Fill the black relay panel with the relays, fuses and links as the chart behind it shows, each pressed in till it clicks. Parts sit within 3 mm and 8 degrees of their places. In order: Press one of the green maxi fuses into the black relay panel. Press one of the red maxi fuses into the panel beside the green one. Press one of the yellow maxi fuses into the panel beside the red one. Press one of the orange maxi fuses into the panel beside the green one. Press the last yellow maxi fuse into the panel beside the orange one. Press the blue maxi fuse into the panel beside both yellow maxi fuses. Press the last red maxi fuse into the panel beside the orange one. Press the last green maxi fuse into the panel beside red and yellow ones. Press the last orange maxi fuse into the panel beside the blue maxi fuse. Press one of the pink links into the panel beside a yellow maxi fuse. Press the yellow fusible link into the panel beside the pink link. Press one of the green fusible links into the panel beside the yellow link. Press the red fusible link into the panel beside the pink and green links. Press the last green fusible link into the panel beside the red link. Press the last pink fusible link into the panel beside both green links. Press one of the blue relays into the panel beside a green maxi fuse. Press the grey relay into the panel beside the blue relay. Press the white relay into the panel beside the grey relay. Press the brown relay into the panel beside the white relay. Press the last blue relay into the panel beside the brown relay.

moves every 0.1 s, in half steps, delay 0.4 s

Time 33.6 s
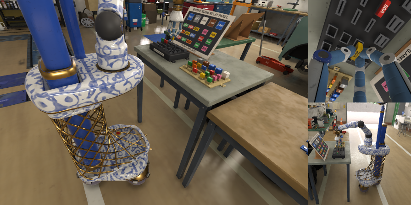C539 R537570517500600500585500553003t500484646i505504645m495504645e465488484

R500514500
hold
hold
hold
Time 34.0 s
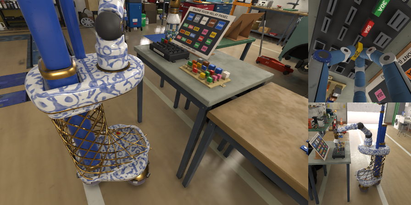C539 R534576525500600500585500553003t500484646i505504645m495504645e465493487

R499506498501498502500
R499512498
R500516500
R500516500
R500518500
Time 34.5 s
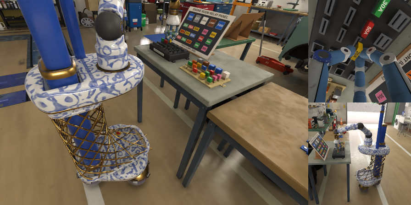C539 R534577525501600500585499553003t500484646i505504645m495504645e465493488

R500522500
R500524500
R500526500498500501500
R500520500
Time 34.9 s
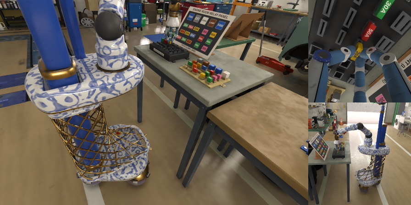C539 R534580525500600501585500553002t500485645i505504645m495504645e466494488

hold
R500508500e496508505
R500500500i470481471
R500500500
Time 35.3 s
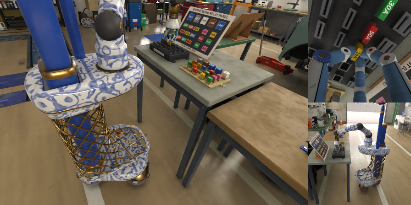C539 R534582525500600501585500553002t500485645i505504645m495504645e466495489

hold
hold
R503498501t500521488i475484478m524485479
R503496501t500515493i481488486m518488487
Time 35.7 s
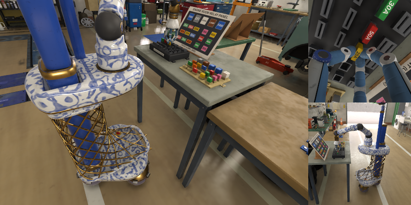C539 R534582525499600500585500553002t500485645i505504645m495504645e466496489

R503496501t500511495i486491490m513492491
Rt500509497i490493494m510494494
Rt500507497i492495495m508495495
Rt500506497i494496496m506496496
Rt500499500i501500500m499500500
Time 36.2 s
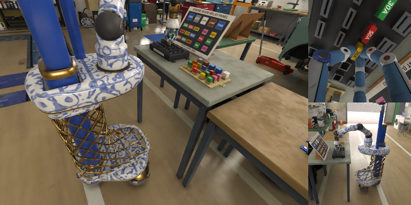C539 R534582525499600500585500553003t500484646i505504646m495504645e466496489

Rt500498500
Ri501500500m499500500
Rt500498500i501500500m499500500
hold
Rt500498500
Ri501501500m499501500
Rt500498500
Rt500499500
Ri501500500m499501500
Ri501500500m499501500
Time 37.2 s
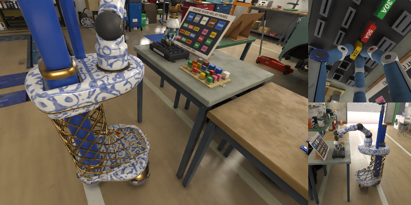C539 R535581525500600500585500553011t500478647i508505647m492505646e466496489

hold
Ri501501500m499500500
R500498500
R500486500
R502472496
R510466478
R519468455
R531478432e512476481
R539490415e518478480
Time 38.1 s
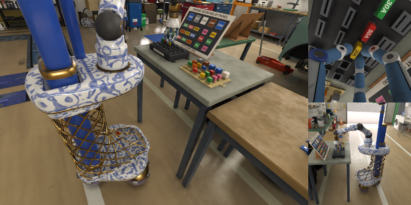C539 R534581525500600500585500553014t500477647i510506647m490506646e466495489

R544498407e524480478
R545498405e529482478
R545498402e533482477
R546500399e538486477
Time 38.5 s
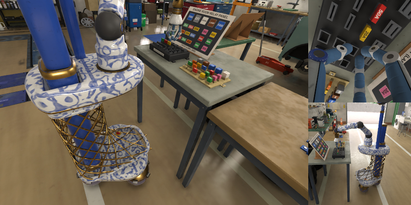C539 R539574516500600500584500553015t500477647i510506647m490506646e467490485

R547500401e539488476
R545500402e541492475
R545500402499500498500e545494475
R545502402e547498473
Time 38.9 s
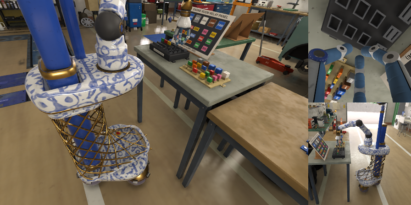C539 R549574495500600501585500553015t500477647i510506647m490506646e474485480

R542512411e549504477
R537526419e550512481
R527540441
R516550465
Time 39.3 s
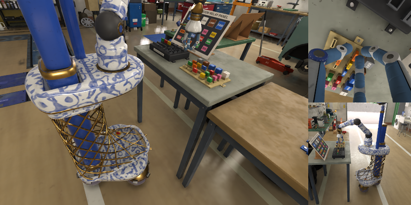C539 R559574473500600500585500553015t500477647i510506647m490506646e484483474

R507548484
R502540496
R499530498
R498520501
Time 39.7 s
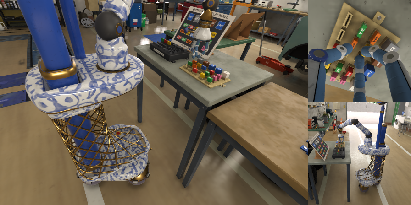C539 R568579456500600500585500553015t500477647i510506647m490506646e494486470

R498510501
R500504500
hold
hold
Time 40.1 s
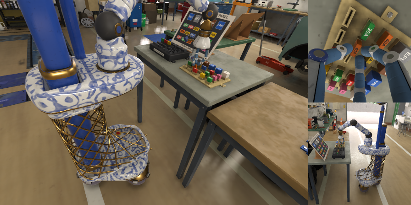C539 R569589454500600500585500553015t500477647i510506647m490506646e498489470

Rt500504500i498498500m502499500
Rt500506500i496497500m504498500
Rt500506500
Rt500506500i495497500m504498500
Rt500503499i498499499m501499499
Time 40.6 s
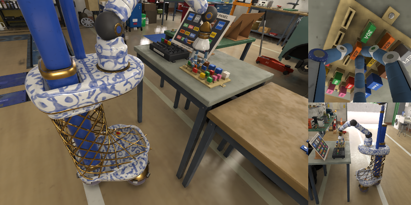C539 R569590454500600500585500553015t500477647i510506647m490506646e499490471

R499500498t500512494i485491490m514492491
Rt500522487i474484478m525485479
R500498500t500528482i468481469m532481470
R500488500
